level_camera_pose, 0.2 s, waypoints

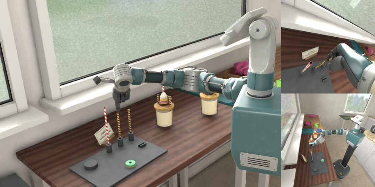R -140 616 1390, -9 99 4, -10 -5 99, 0, tips 15 36 124, 16 59 125, 6 44 73, -10 40 65, -21 39 58. Base. Camera 816, -2 37 93, 100 6 0
R465654597491599504490495599000t500500500i500500500m500500500r500500500l500500500 B500500500

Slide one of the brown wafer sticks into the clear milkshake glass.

R465653597491599504489495599000t500501500i500499499l501500502
